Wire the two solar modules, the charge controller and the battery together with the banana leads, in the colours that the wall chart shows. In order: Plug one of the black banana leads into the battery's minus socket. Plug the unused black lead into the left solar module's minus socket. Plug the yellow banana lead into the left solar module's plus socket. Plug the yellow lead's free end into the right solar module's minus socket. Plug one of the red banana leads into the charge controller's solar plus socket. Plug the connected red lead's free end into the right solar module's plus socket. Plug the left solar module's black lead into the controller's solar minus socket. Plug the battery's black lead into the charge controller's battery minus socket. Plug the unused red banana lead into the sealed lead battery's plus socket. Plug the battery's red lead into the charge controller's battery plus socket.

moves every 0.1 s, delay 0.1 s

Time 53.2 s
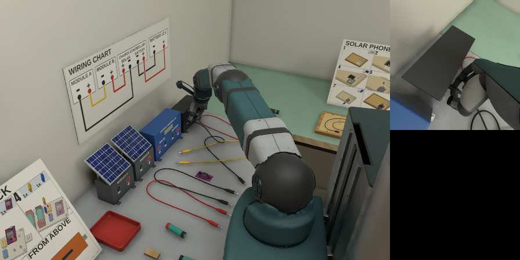C534 R501700559460589481541537583000t516536606i519555608m507545563e530613462

R500501500500500500500
hold
hold
hold
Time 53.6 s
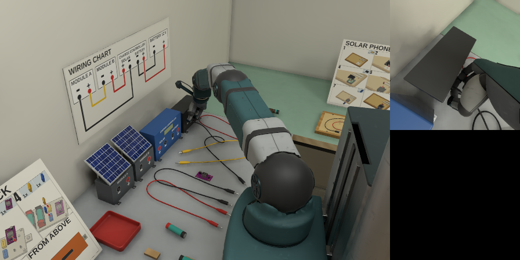C534 R501700559460589481541536583000t516536606i519555608m507545563e530613462

R500501499
hold
R501500499t502509496i502491495
R502500499t500501500i500499500
R502500499500500500500t499498500i499502500
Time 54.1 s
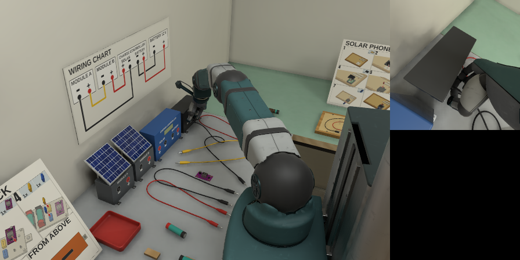C534 R501700559460590481541537583000t517536606i520555608m507545563e530613462

Rt499496500i497504499
R502496499t499491500i499511499m500499502
R505486500500501500500t500489501i498513499m500499506
R511474499499498499500t501494501i498509500m500498507
